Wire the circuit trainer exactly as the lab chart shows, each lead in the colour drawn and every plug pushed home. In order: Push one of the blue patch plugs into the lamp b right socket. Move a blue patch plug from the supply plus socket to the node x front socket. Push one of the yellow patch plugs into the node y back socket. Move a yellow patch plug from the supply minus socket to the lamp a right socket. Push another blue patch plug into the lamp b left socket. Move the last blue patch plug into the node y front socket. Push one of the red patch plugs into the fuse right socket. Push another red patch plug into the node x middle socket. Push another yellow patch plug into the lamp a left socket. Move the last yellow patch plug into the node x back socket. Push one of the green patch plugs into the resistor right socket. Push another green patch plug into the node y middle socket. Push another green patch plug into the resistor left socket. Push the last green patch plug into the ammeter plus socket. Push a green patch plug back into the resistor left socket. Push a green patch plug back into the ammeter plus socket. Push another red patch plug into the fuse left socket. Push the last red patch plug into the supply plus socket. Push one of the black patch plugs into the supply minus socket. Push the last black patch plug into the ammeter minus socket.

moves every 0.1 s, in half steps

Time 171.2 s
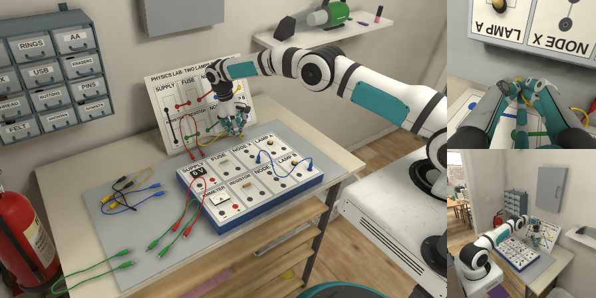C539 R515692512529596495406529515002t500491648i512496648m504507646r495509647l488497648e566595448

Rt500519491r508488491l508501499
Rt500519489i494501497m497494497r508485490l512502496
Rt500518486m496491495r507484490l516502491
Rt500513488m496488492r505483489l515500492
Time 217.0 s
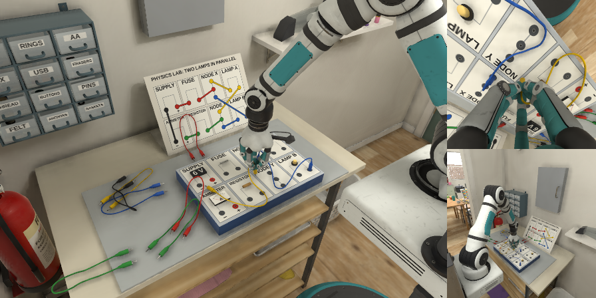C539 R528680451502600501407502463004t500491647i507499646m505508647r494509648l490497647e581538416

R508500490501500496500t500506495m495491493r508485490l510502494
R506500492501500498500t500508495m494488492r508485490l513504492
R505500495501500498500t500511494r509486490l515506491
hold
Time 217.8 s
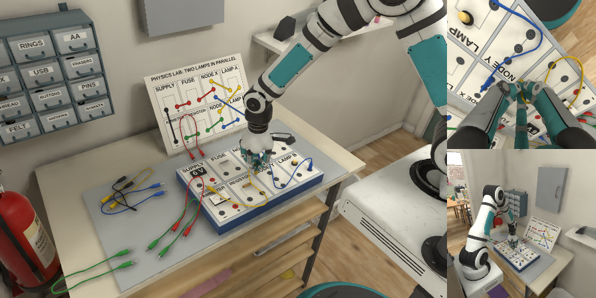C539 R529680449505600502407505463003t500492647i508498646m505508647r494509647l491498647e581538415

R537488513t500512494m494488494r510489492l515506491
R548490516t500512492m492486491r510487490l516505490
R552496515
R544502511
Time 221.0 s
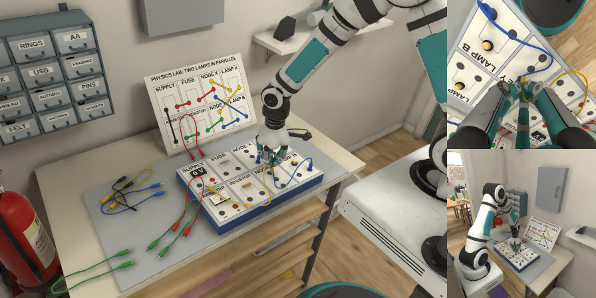C539 R542679453505600502407505463005t500493646i508499647m508509648r499511648l492501646e588535416

hold
hold
Rt500502499m495496497r493491497l503495499
Rr491491497l504493498
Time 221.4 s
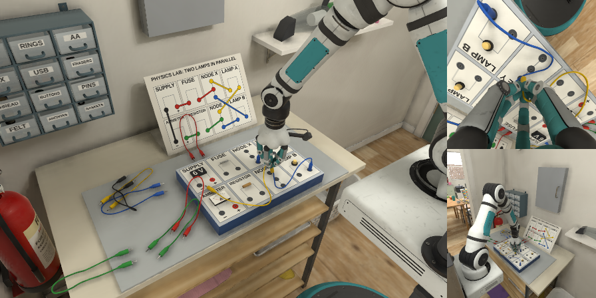C539 R542679453505600502407505463006t500490647i509498647m508509648r498511648l492500646e588535417

R500498506r492491497l505491497
R497498511r497490495l506494496
R498500509r504495496l504499498
Rr506498497l504502498
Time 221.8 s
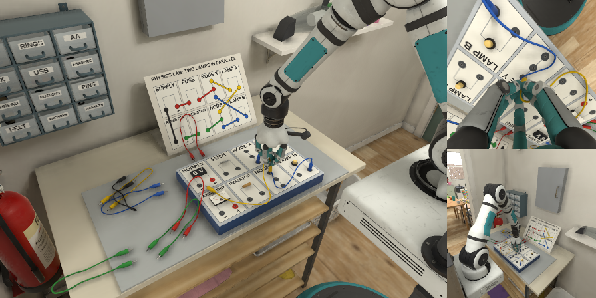C539 R541680455505600502407505463007t500489648i508498646m506510648r490506647l490496647e587535417

Rr506499498l504502499
R502498499m497493496r506499498
Rm495490494r506498498
Rm494487492
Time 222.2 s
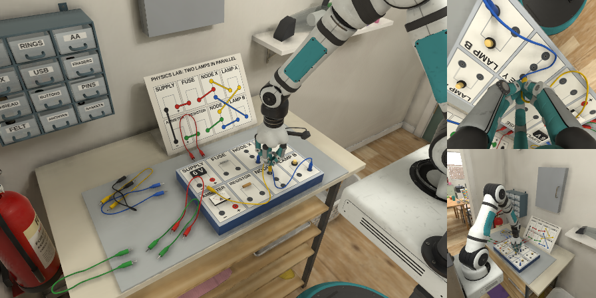C539 R541680455505600502407505463005t500490648i508499646m506509647r491507647l490498647e587535417

Rm493485490r508497497
Rm493484490r509496497
Rm496492495
Rm498495497r511496495
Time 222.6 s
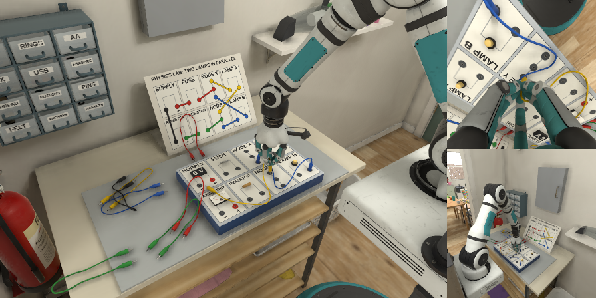C539 R541680455505600502407505463004t500489648i508498646m505507647r492506647l490497647e587535417

Rm496495496r514495492
Rm496495496r516495491
R503500497m496495497r518494490
R505500495m495492495r519493489
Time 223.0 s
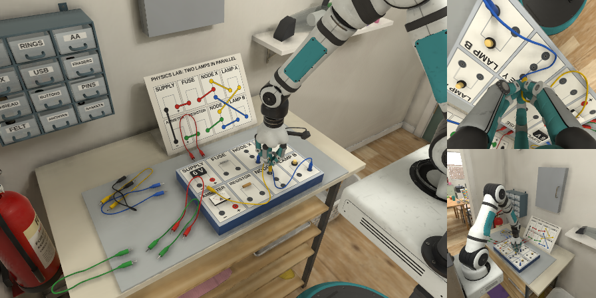C539 R541679455505600502407505463005t500489648i508498647m506509647r494508647l491498647e587535417

R506500490m497495497
R505502486m495492496
R505504486m495492495r517491489
R504506493m495493496r516491489
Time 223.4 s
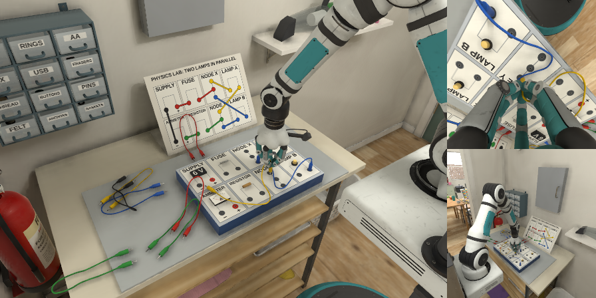C539 R541679453505600502407505463004t500489648i508498647m506508647r495508647l491498647e587535416

R505506496
hold
R506506498
hold
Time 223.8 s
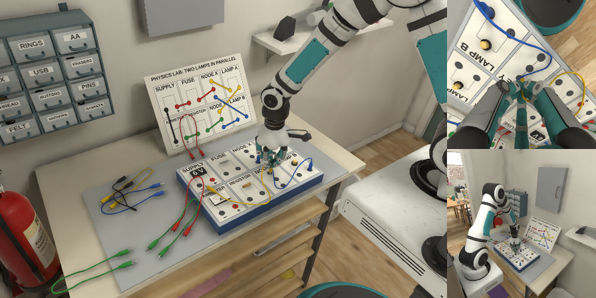C539 R541680453505600502407505463004t500489648i508498646m506508647r495508647l490498647e587535416

hold
hold
Ri496500498m501502499r501497498l502500499
Ri495500498m496495496r502495497l504500498
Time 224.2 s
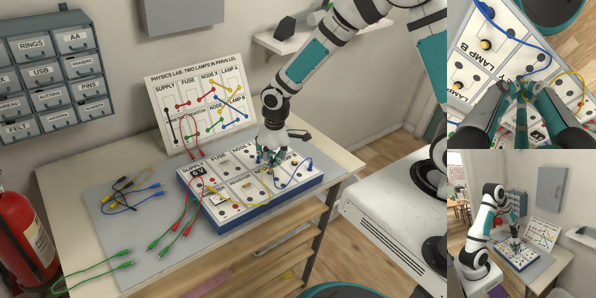C539 R542680453505600502407505463005t500489648i509498646m506509647r495508647l490498648e587535416

Ri493500497m495492495r504493496
Rt500505497i490501495m496494497r505490494
Rt500508495i489503494m497494497r507490493l507502496
Rt500511493i488505493m496493497r509489493l511504493
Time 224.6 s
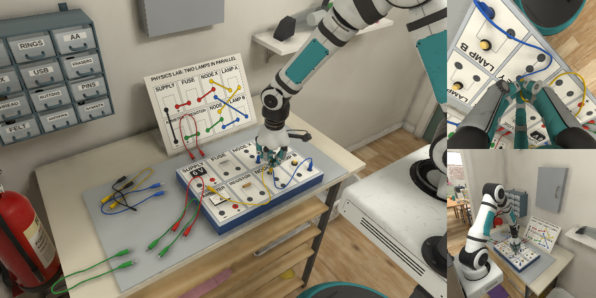C539 R542680453505600502407505463002t500490647i507496646m504506646r494506646l490496648e587535416

Rt500515491i487507492m495492496r510490493l514506491
hold
Rt500504498i498502498m499498498r503499498l504502498
Rt500507497i496503497m498497497r504497497l507502496
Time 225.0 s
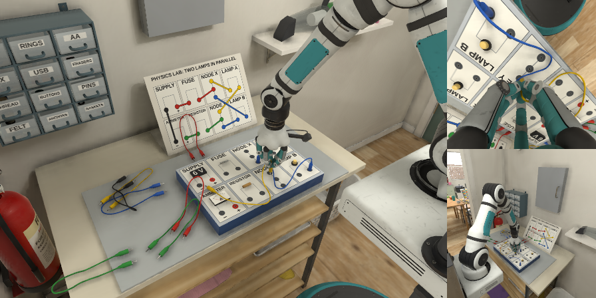C539 R542680453505600502407505463002t500491647i508497647m505507647r494507647l491497647e587535416

Rt500510495i494503496r505496495l510503494
Rt500512493i492504495m496495495r507494494l513504492
Rt500514491i490504494m495492494r508492493l515504491
R504498499t500514491i488504493m494490493r509490493l516503490
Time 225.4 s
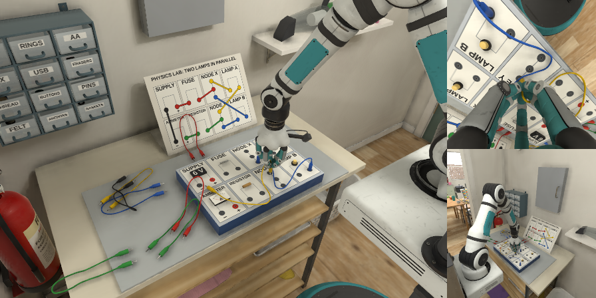C539 R542680453505600502407505463002t500493646i508499646m505508646r495508646l492499646e587535416

R504492499
R504488499
R504488499
hold
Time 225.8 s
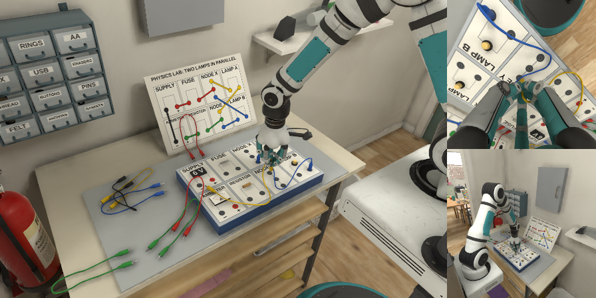C539 R542678453505600502407505463002t500493646i508499646m505508646r495508646l492498646e588534416

R502496499
hold
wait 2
R502502501
R503504503
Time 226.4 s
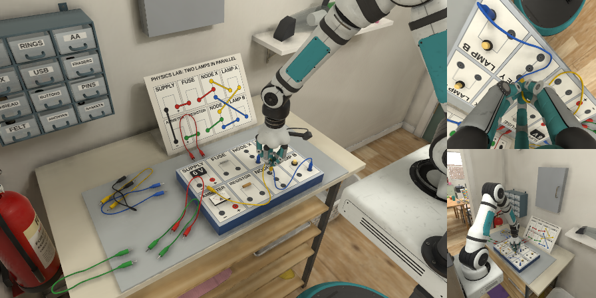C539 R542678453505600502407505463002t500493646i508499646m505508646r495508646l492498646e588534416

R502504508
R503502510
R502500508
R503498503
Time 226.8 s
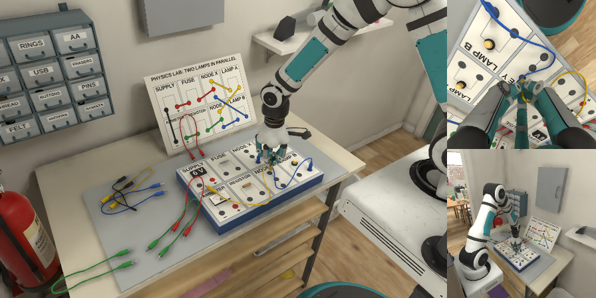C539 R542679455505600502407505463002t500493646i508499646m505508646r495508646l492498646e588535417

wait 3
R504498499
hold
R504500499
R502502499
R500504500
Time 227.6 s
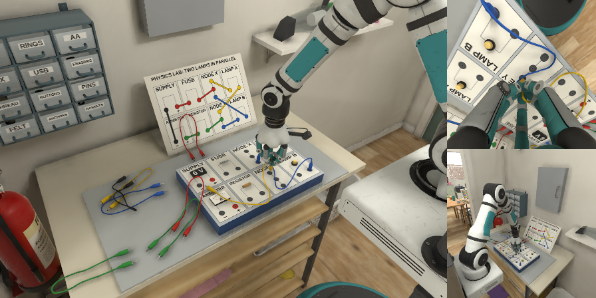C539 R542679455505600502407505463002t500493646i508499646m505508646r495508646l492498646e588535417

R500504500
hold
R502502499
hold
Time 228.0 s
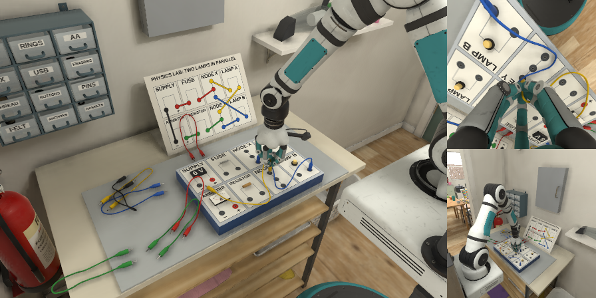C539 R542680455505600502407505463002t500493646i508499646m505508646r495508646l492498646e587535417

hold
R503500497
hold
hold
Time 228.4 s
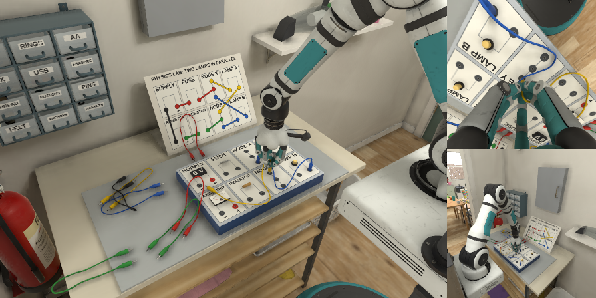C539 R542681454505600502407505463002t500493646i508499646m505508646r495508646l492498646e587535417

R502502499
hold
hold
hold
R504502499
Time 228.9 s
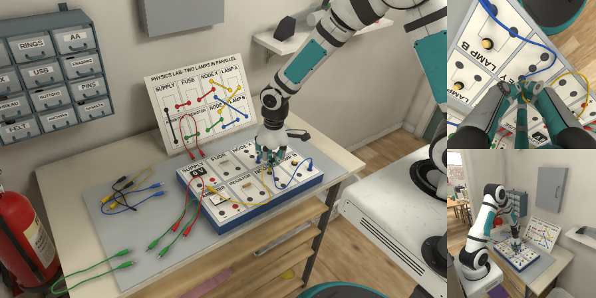C539 R541681454505600502407505463002t500493646i508499646m505508646r495508646l492498646e587536417

R504508499
R504514499
R504514499
R504512499
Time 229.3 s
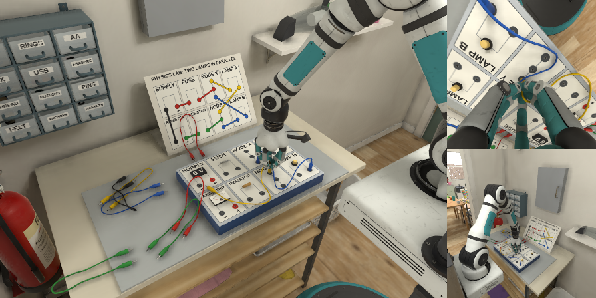C539 R541682454505600502407505463002t500493646i508499646m505508646r495508646l492498646e586536418

R504514499
R504516499
R502518501
R502516501
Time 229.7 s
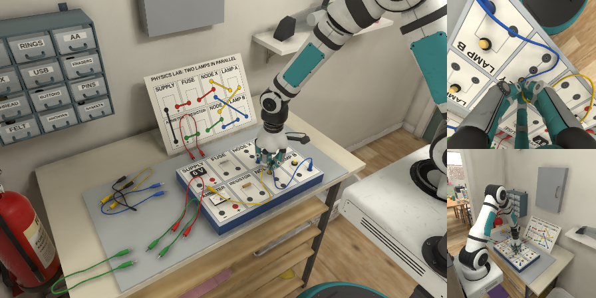C539 R541684455505600502407505463002t500493646i508499646m506508646r496508646l492498646e585537419

R501514498t500501499i497499499m497496499r501496499l503500499
R503516497t500502499i494499498m496493498r502493498l504500498
R505518496t500504497i492499497m495492497r503491496l506500497
R508520498t500508496i490501496m494491496r505489495l509501495
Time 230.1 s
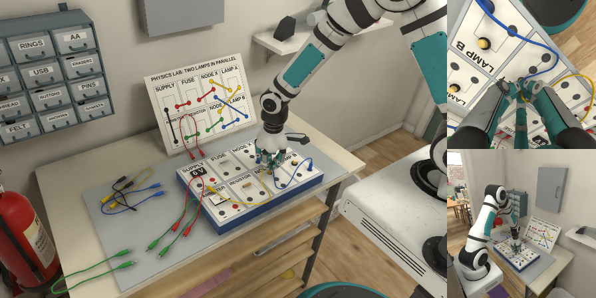C539 R541684454505600502407505463002t500490647i508496647m505506647r494506647l491496647e585537419

R508520500t500511494i488503495m493490494r507488493l512503493
R509520502t500514492i488505494m492489492r508488491l514505492
R506520500
hold
R506522498
hold
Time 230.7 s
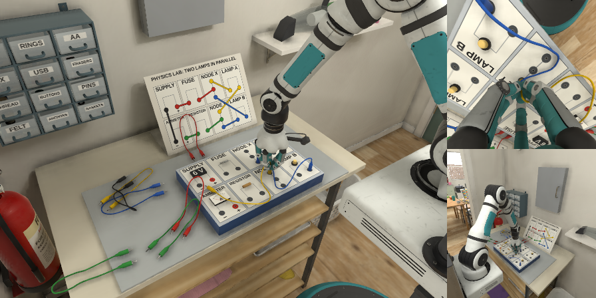C539 R541684454504600502407505463001t500491647i508496647m505506647r495506647l492497647e585537419

hold
Rt500489499i508498501m505506501r495506501l492498501
hold
Rt500489499m505506501r495507501
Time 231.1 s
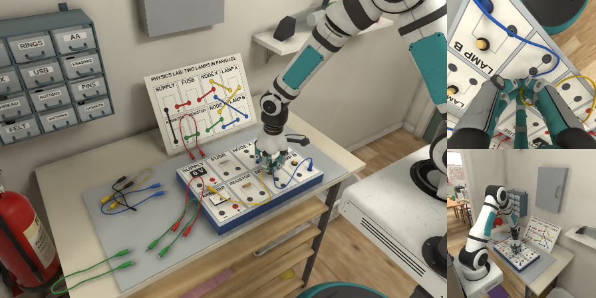C539 R542686454505600502407505463013t500483646i513495648m508510647r491510647l486496647e584538419

Rt500487498i508497500m505507500r496507500l492497500
R502500501t500492500i508497500m504507500r496507500l492497500
Rt500496502i508497500m504507500r496507500l492497500
Ri505499500m503505500l495498500
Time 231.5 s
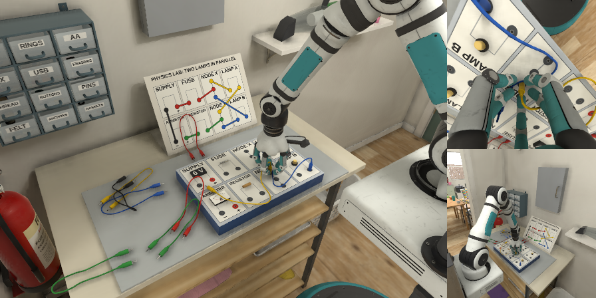C539 R542687454505600502407505463030t500474646i522492648m513517647r487518647l478493647e583539420

Rt500502501i503500499
hold
Rm501501500
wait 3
R502482499
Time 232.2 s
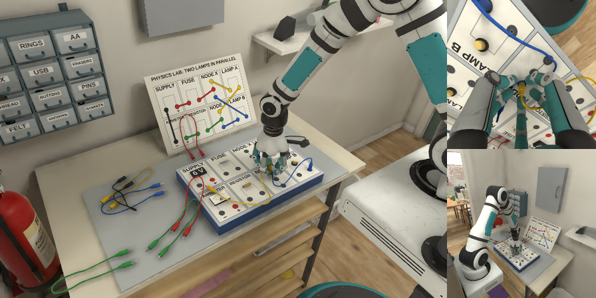C539 R542687454505600502407505463032t500475647i523492647m514519647r486519647l477492647e583539420

R501470498
R501476498
hold
hold
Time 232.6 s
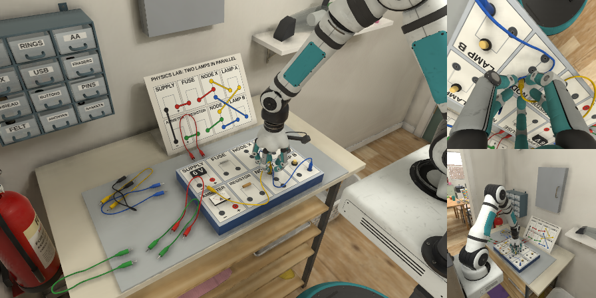C539 R542683454505600502407505463033t500475647i523492647m514519647r486519647l477492647e586537418

hold
hold
Rt500510500i492502500m495494500r505494500l508503500
Rt500511501
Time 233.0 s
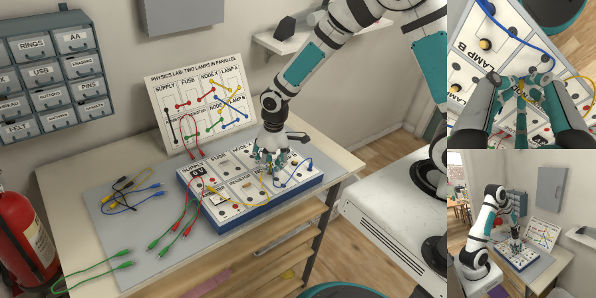C539 R542683454505600502407505463026t500480647i521493647m513517647r487517647l480493647e585537418

Rt500511501i492503500m495494500r505493500
Rt500511499i492503500m495493500r505493500l508503500
Ri492503499m495493499r505493499l508503499
Rt500506498i492503498m495493498r506492498l508503499
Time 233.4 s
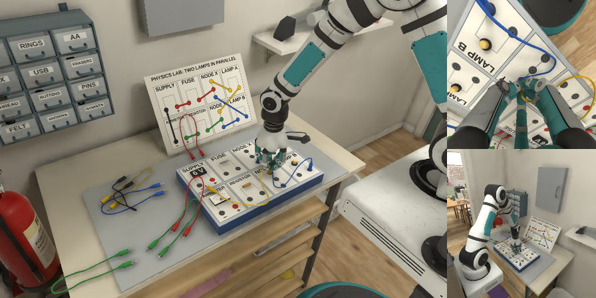C539 R542683454505600502407505463007t500491647i512496647m507510647r493510647l488496647e586537418

Rt500506497i493502498m496494498r504494498l507502498
Rt500507496
R502498499t500504498
Rt500503498
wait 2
R502502499
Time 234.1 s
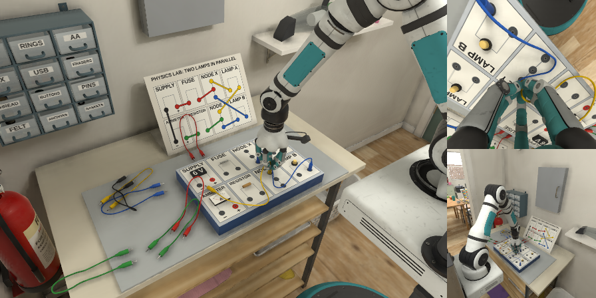C539 R542683454505600502407505463005t500490647i511496648m507509648r494509648l489496648e586537418

R502506499
R504510499
R504514499t500505498r504495496l506502497
R504518499t500508497m498496498r505493495l508503495
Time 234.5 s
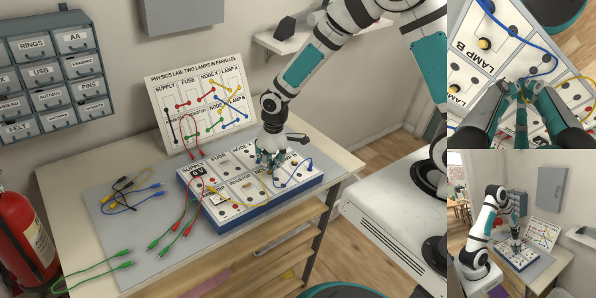C539 R541684455505600502407505463003t500490647i510497648m506508647r495507646l492497647e585537419

R506520498t500510495i494502497m496493496r506491494l510503494
R506524498t500513493i491503495m493491494r506490493l512504493
R504526499t500515490i487504493m491489492r507488492l513505492
R504526499t500517489i485504492m490488491r507487492
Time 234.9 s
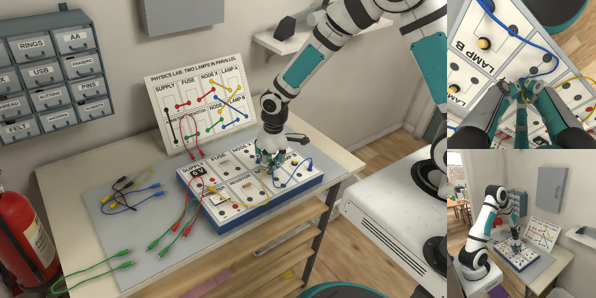C539 R541684455504600502407505463001t500491647i510497647m506507647r496507646l493497646e584538419

R503528497
R505528496
R507530496t500505498i493502496m496496498r501497499l503502499
Rt500507496i490503494m494494496r502496498l504502498
R508530500t500510494i487504492m493492495r503495497l506503497
Rt500513492i485505491m491490493r504493496l509504495
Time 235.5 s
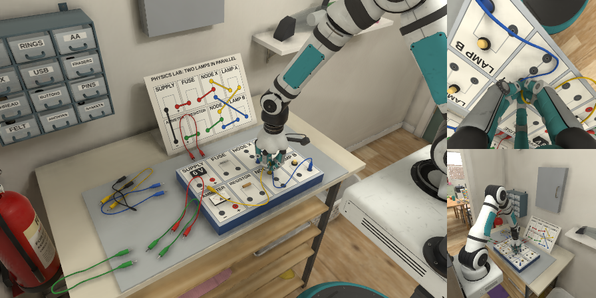C539 R541684454504600502407505463002t500491647i509497647m505507647r495507646l492497646e584538419

R506528498t500515491i485505490r506491496l511505494
Rt500516490r506490495l513505493
R506530498
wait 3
Rt500489499i508498501m505506501r495506501l492498501
hold
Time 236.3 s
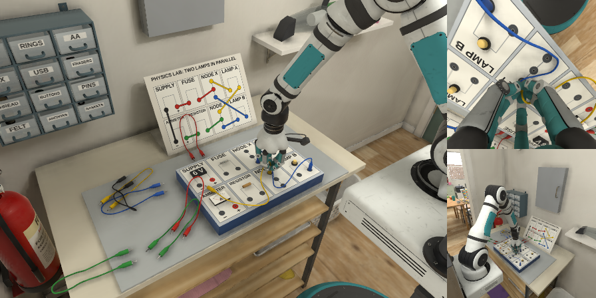C539 R541685455504600502407505463002t500490646i510497647m506507646r495507646l492497646e584538419

Rt500489499i508498500m504507501l492498501
Rt500488498i508498500m504507500r496507500l492498500
Rt500491500i508497500m504507500r496507500l492497500
Rt500495502m505507500r496507500l492497500
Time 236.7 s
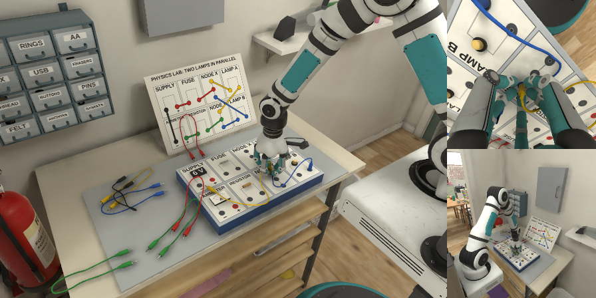C539 R542689455505600502407505463023t500475644i519494646m511515646r491513645l483495646e583540421

Rt500500502r495507501
Rm502503500
Rt500502500
hold
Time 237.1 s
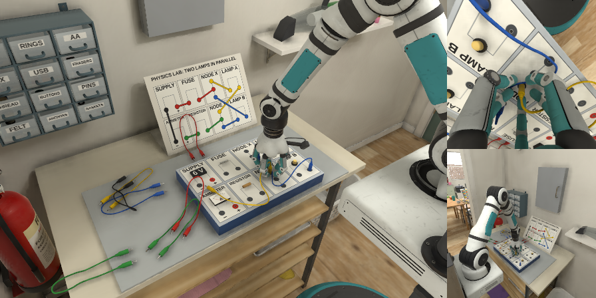C539 R542688454505600502407505463033t500475646i524492647m514520646r486520646l477493647e583540421

hold
R502468499
R502438499
R502430499499500504500
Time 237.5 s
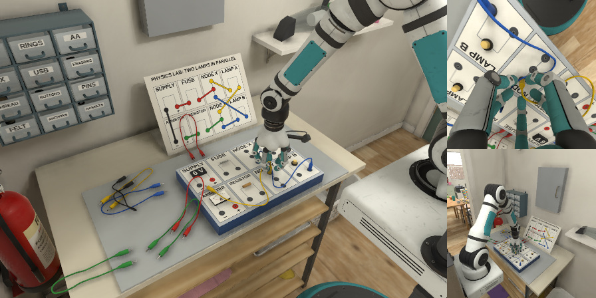C539 R542680454505600502407505463033t500476646i524492647m514520646r486520646l477493647e586536418

R504440499497500505500
R504444501497500505500
R502448501498500507500
R502466499
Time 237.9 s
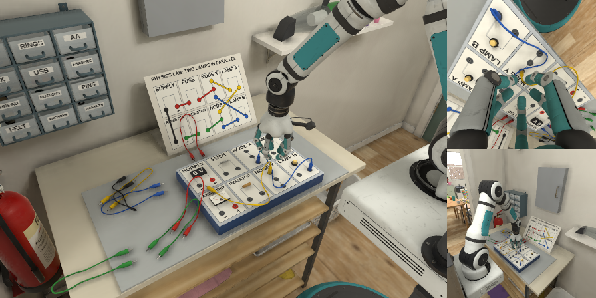C539 R542669454500600500407500463033t500476646i524492647m514520646r486520646l477493647e594530413

hold
R502498499
hold
R504494499
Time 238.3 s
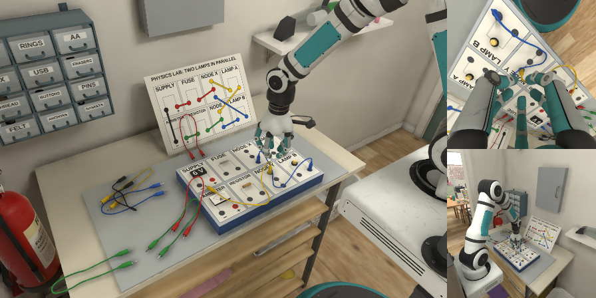C539 R542668454500600500407500463033t500476646i524492647m514520646r486520646l477493647e595529412

R504476499
R502454499
R502436499
R502428499
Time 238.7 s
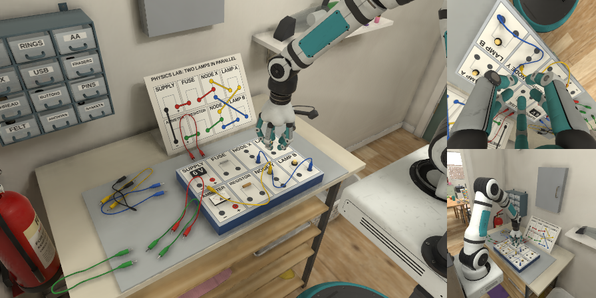C539 R542658454500600500407500463033t500476646i524492647m514520646r486520646l477493647e600527409

R502428501
R502432501
R504442499
R504454499
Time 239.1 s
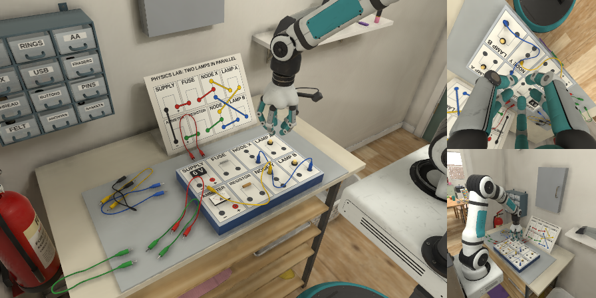C539 R542646454500600500407500463033t500476646i524492647m514520646r486520646l477493647e607523403

R502474499
hold
hold
hold
